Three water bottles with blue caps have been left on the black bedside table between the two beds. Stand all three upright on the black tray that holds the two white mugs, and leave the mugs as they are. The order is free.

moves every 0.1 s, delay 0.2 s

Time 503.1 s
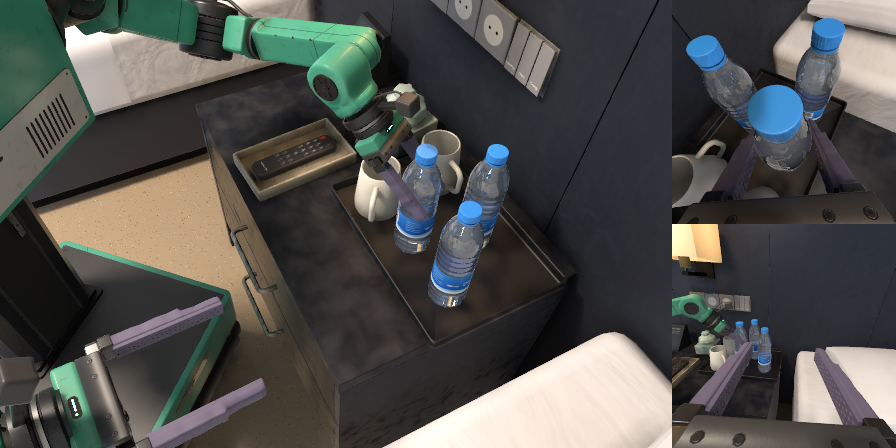C552 R475619306586510551551503414080e353631278 L533667387560572465449500414055e443636455

L499502500
L499499500
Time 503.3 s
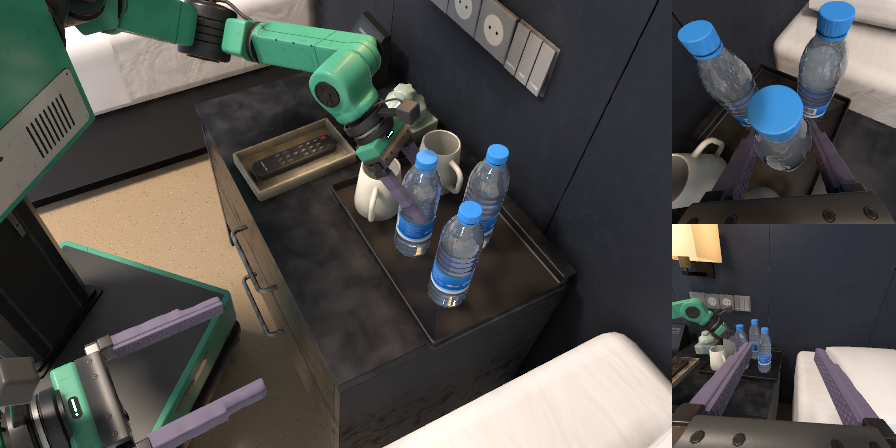C552 R475619306586510551551503414080e353631278 L533670388560572465449500414055e443636455

hold
hold
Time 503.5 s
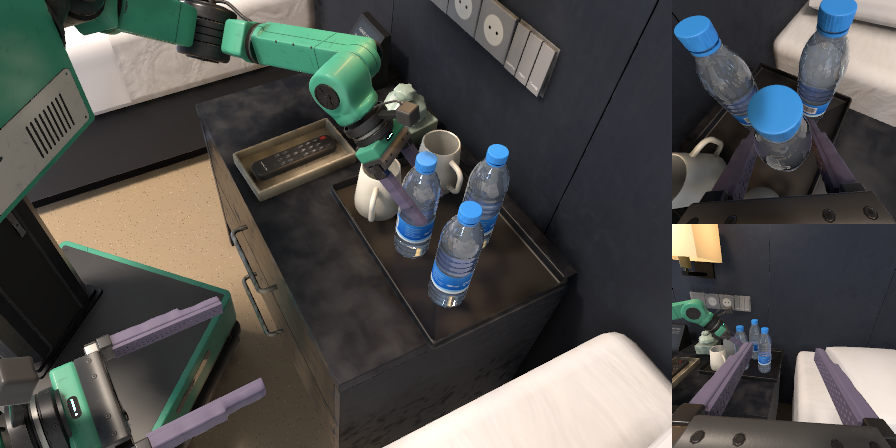C552 R474619306586510551551503414080e353631278 L533670388560572465449500414055e443637455

L499500500500500500525
Le499504497
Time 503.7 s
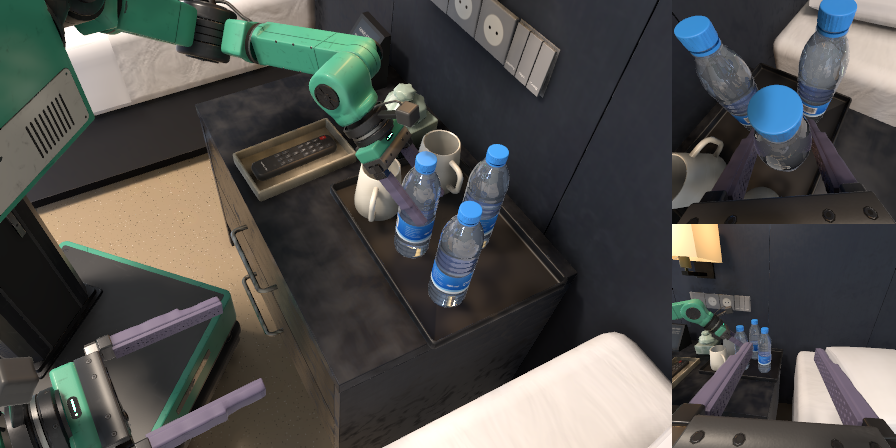C552 R474619306586510551551503414080e353631278 L533670388560572465449500414055e443637455

hold
hold
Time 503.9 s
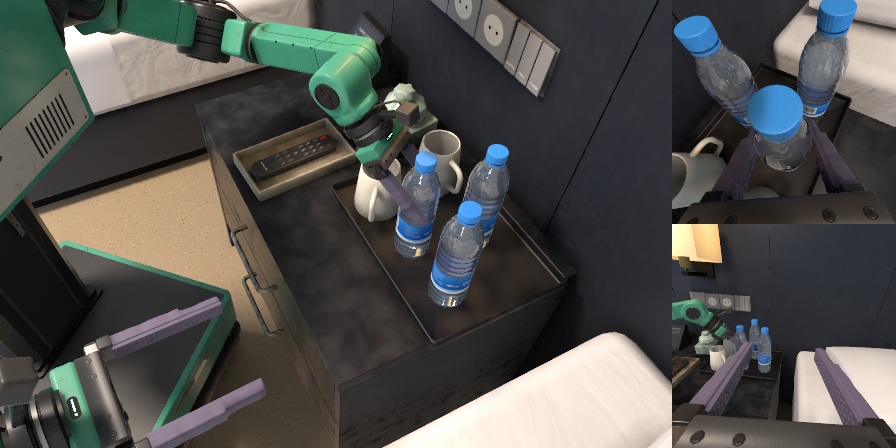C552 R474619306586510551551503414080e353631278 L533670388560572465449500414055e443637455

hold
hold
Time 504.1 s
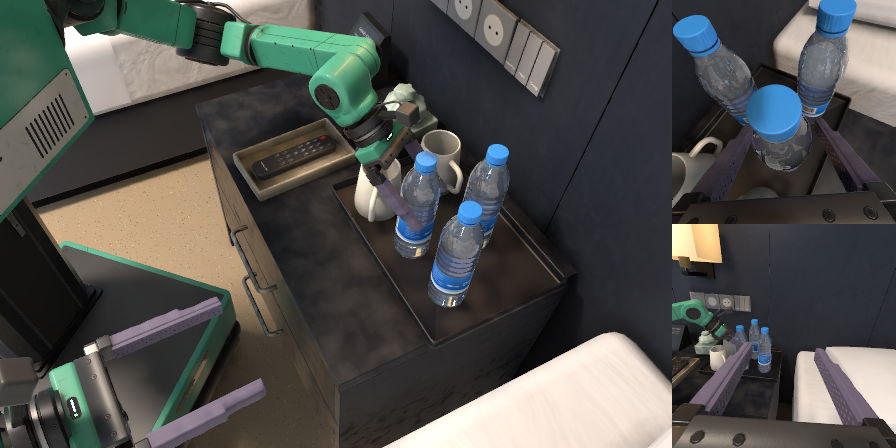C552 R474619306586510551551503414080e353631278 L533670388560572465449500414080e442637455

L495494503
L488486507
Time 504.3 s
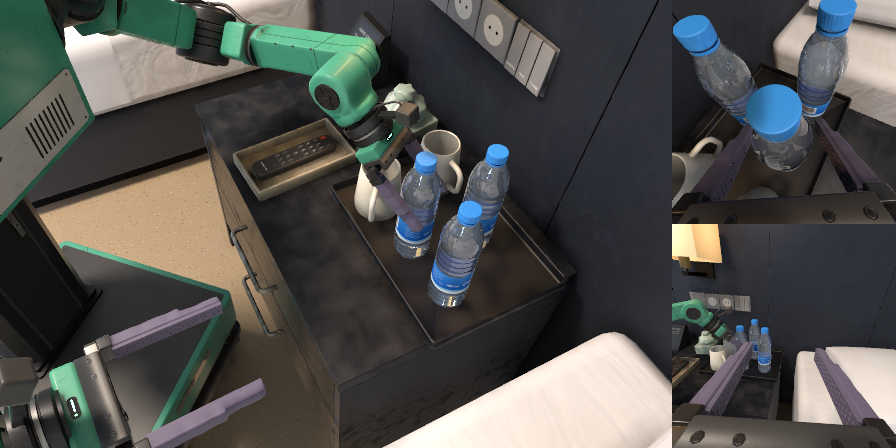C552 R474619306586510551551503414080e353631278 L533670388560572465449500414080e442638455

L480476512
L473466517
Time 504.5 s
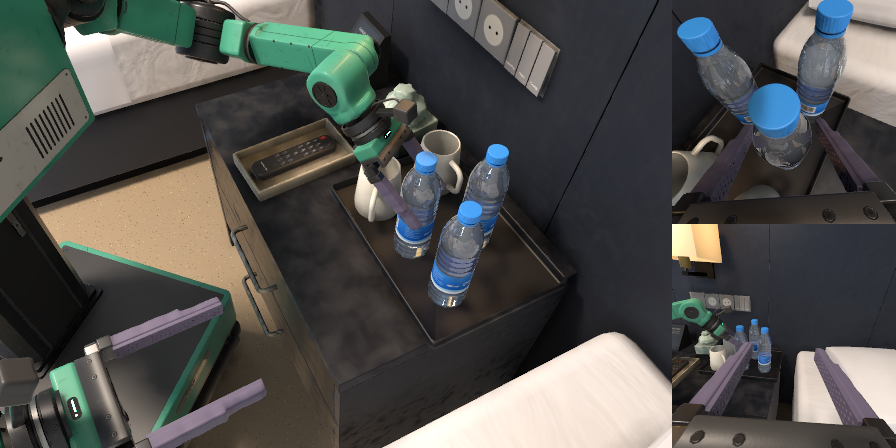C552 R474619306586510551551503414080e353631278 L532669388560572465449500414080e442637455

L469461519
L468461519
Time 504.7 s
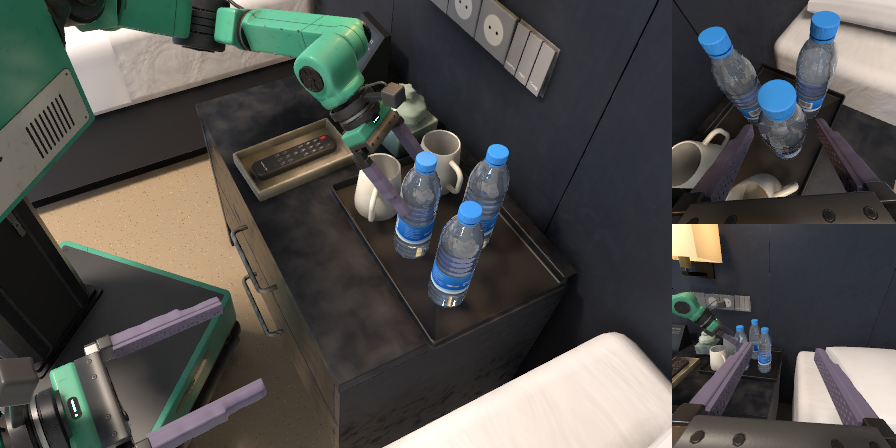C552 R474619306586510551551503414080e353631278 L527663391560571465449500414080e440635460

L473467515
L481476510
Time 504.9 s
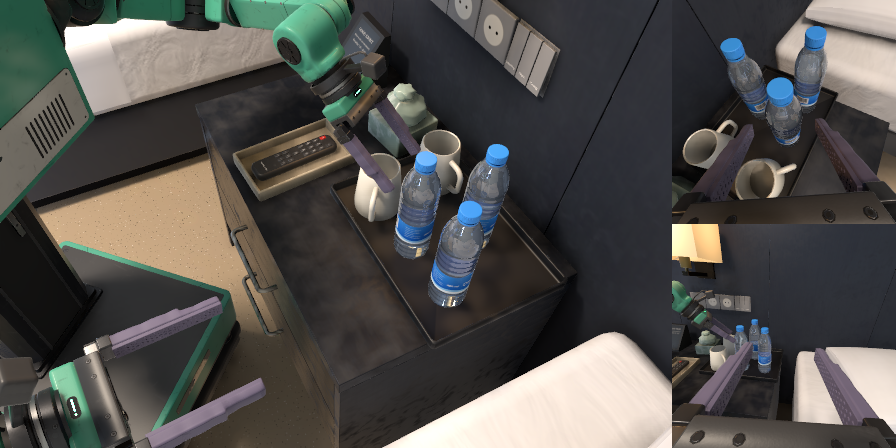C552 R474619306586510551551503414080e353631278 L520654396561571465449500414080e437629467

L489486506
L495494503
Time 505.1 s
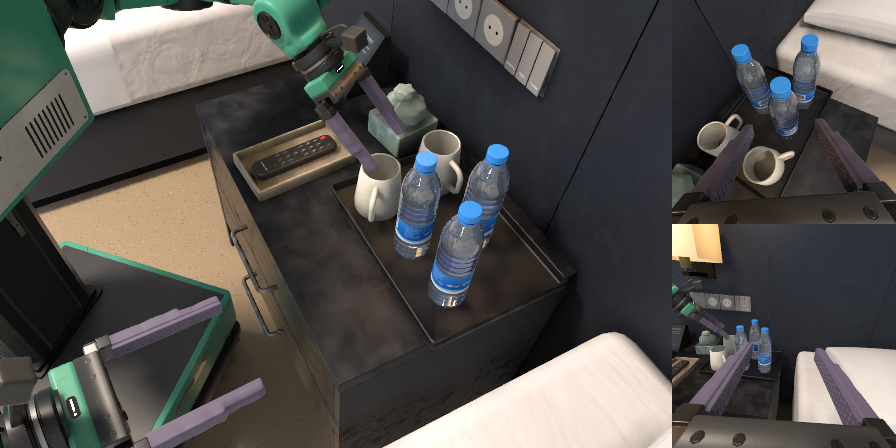C552 R474619306586510551551503414080e353631278 L515647398561571465449500414080e433623472

hold
L499499500
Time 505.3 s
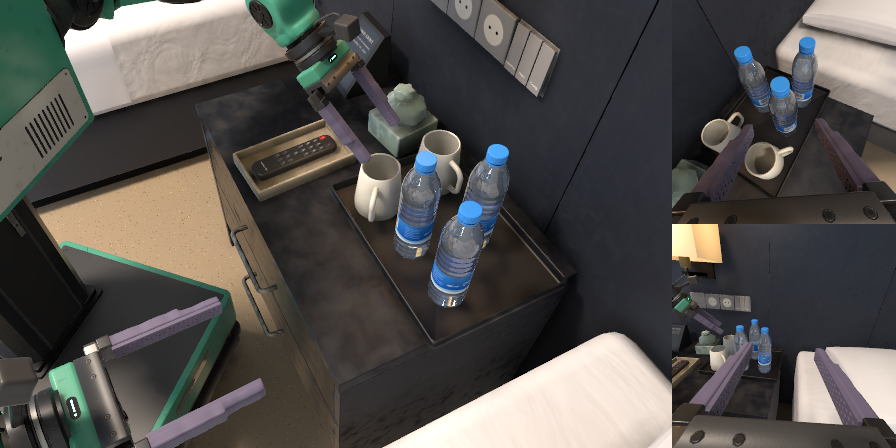C552 R474619306586510551551503414080e353631278 L513645399560572465449500414080e432621474

hold
hold
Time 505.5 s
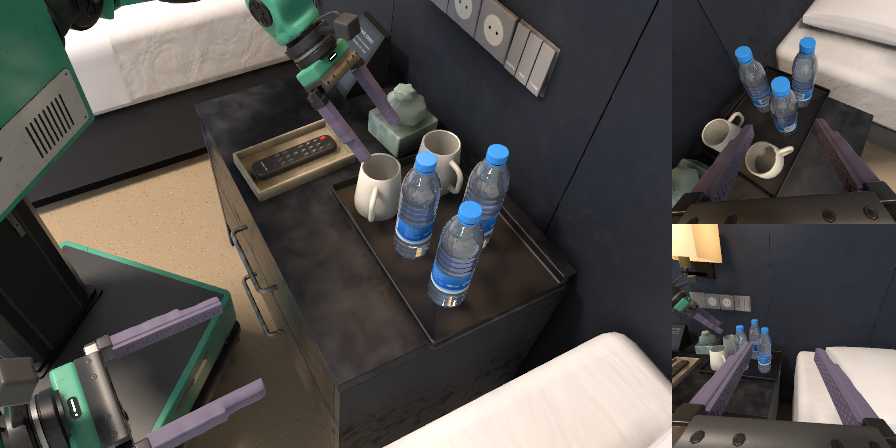C552 R474619306586510551551503414080e353631278 L513645400560572465449500414080e432621474

hold
hold
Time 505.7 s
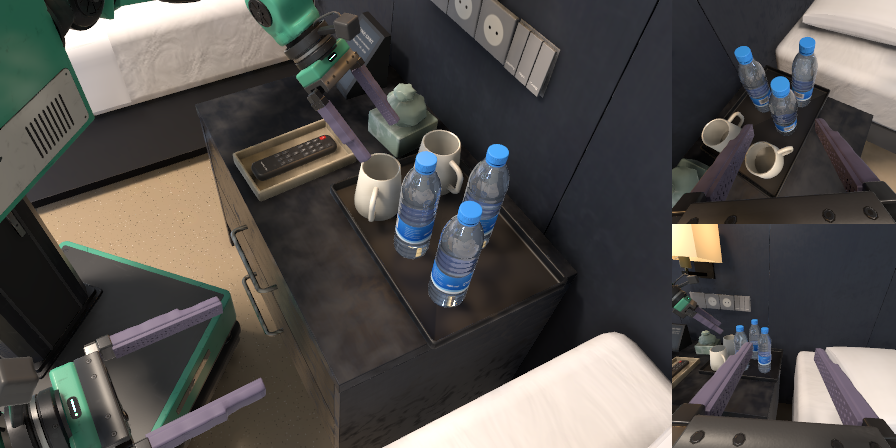C552 R474619306586510551551503414080e353631278 L513645399560572465449500414080e432621474

hold
hold
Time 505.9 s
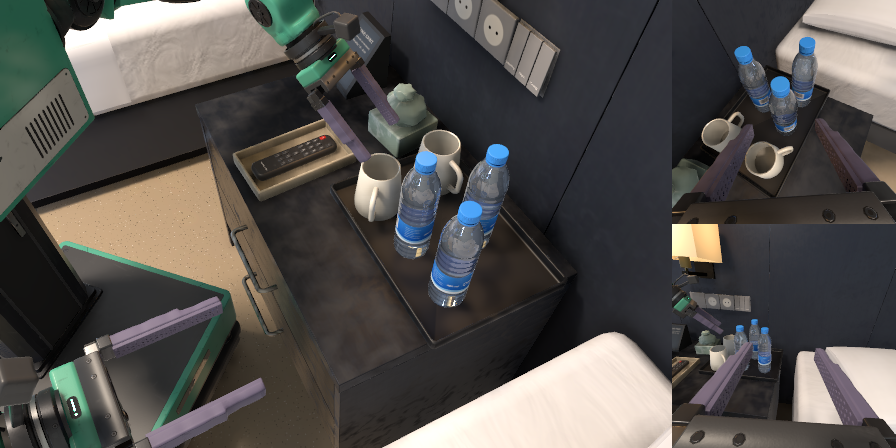C552 R474619306586510551551503414080e353631278 L513645399560572465449500414080e432621474

hold
hold
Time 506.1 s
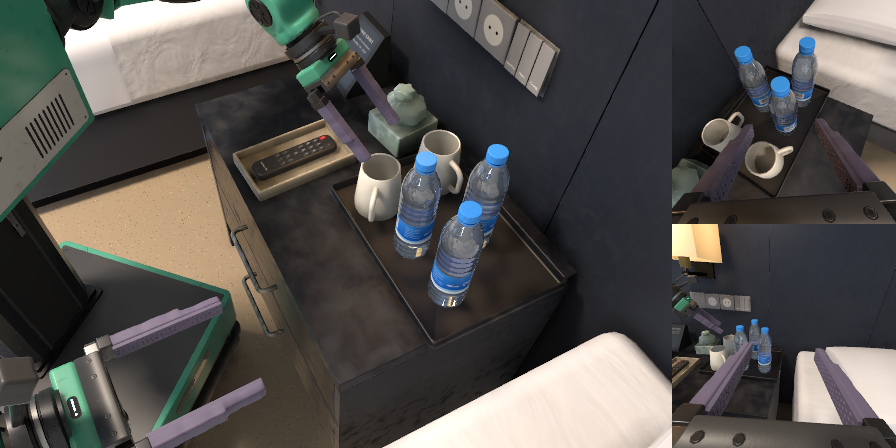C552 R474619306586510551551503414080e353631278 L513645399560572465449500414080e432621474

hold
hold
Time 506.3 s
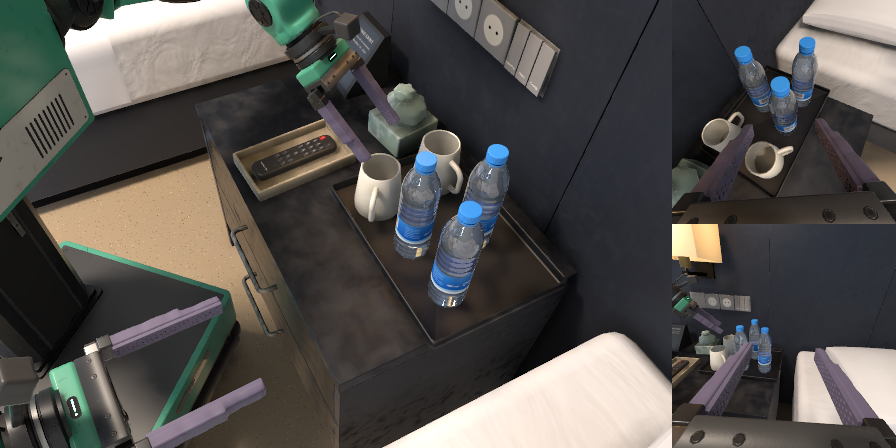C552 R474619306586510551551503414080e353631278 L513645399560572465449500414080e432621474

done
